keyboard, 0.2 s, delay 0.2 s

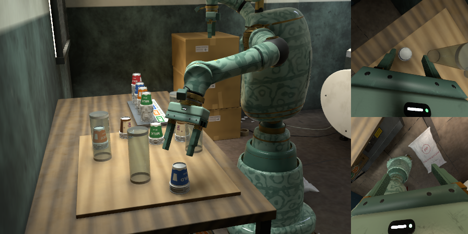R 194 193 2001, 0 100 0, 26 0 97, 110. L 0 389 899, -29 87 -41, -81 1 58, 69. Base. Camera 519, -1 31 95, 100 2 0

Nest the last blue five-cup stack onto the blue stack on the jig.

L> f3
